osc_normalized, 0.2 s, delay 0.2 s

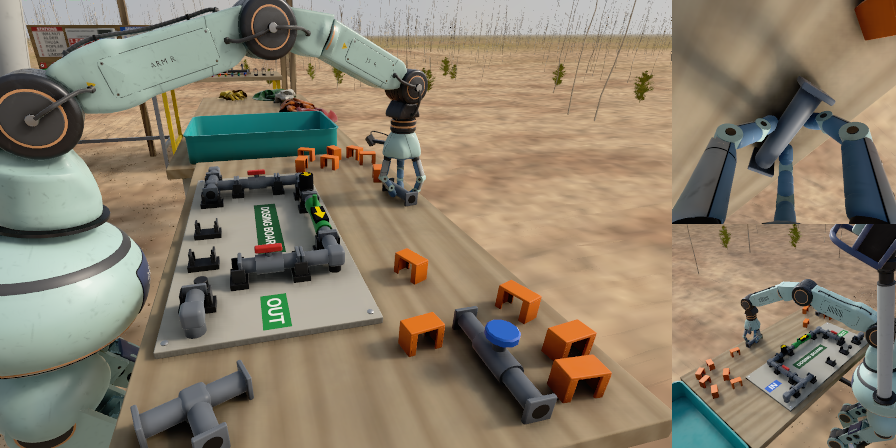R 658 0 841, 1 0 -100, 99 -11 1, 36, tips 0 -16 148, 25 18 146, -25 18 146. Base. Camera 67 -740 1197, 44 79 -43, 87 -49 -1

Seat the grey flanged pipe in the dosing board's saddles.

[0.000, 0.000, 0.069, 0.000, 0.000, 0.000, 0.71, 0.000, 0.000, 0.000, 0.000, 0.000, 0.000, 0.000, 0.000, 0.000, 0.000, 0.000, 0.000]
